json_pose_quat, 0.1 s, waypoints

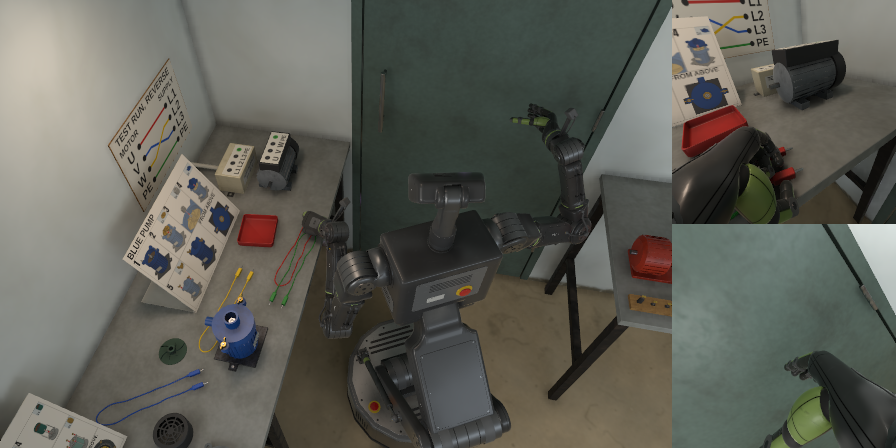R 378 -435 1164, 85 50 -17, 47 -86 -19, 96, tips 15 -12 123, 21 106 124, 4 106 125, -13 107 122, -28 104 102. L 437 235 803, 46 -23 -86, -65 -75 -14, 10, tips 17 -29 106, 18 -65 107, 6 -43 74, -10 -40 66, -21 -39 60. Base. Camera -636 445 2220, 59 -15 -80, -29 -96 -3
{"right": {"position": [0.378, -0.435, 1.164], "rotation": [0.230, -0.753, -0.127, -0.603], "gripper": 0.096, "thumb": [0.015, -0.012, 0.123], "index": [0.021, 0.106, 0.124], "middle": [0.004, 0.106, 0.125], "ring": [-0.013, 0.107, 0.122], "little": [-0.028, 0.104, 0.102]}, "left": {"position": [0.437, 0.235, 0.803], "rotation": [0.026, 0.896, -0.353, 0.268], "gripper": 0.010, "thumb": [0.017, -0.029, 0.106], "index": [0.018, -0.065, 0.107], "middle": [0.006, -0.043, 0.074], "ring": [-0.010, -0.040, 0.066], "little": [-0.021, -0.039, 0.060]}, "base": [0.000, 0.000, 0.000]}

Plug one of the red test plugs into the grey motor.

{"left": {"position": [0.440, 0.236, 0.795], "rotation": [0.025, 0.897, -0.351, 0.268], "index": [0.017, -0.065, 0.107], "middle": [0.006, -0.043, 0.073], "little": [-0.021, -0.040, 0.060]}, "base": [0.000, 0.000, -0.001]}
